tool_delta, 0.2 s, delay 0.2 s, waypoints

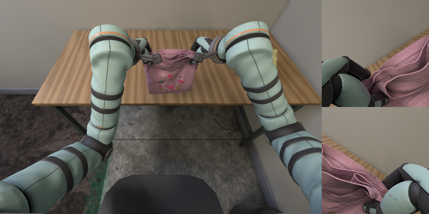R 96 309 385, -32 92 21, -4 -24 97, 4, tips 13 32 103, 14 50 104, 4 48 104. L -34 309 380, 30 92 24, 4 24 -97, 2, tips 14 -33 104, 17 -48 105, 3 -47 105. Base. Head 0 52. Camera 605, 0 83 55, 100 0 0

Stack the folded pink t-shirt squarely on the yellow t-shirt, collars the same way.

R503498499500500500496t503525488i503484493m500494497 L498502497501500500498t502474487i500519492m501508496 B517491487 E499500
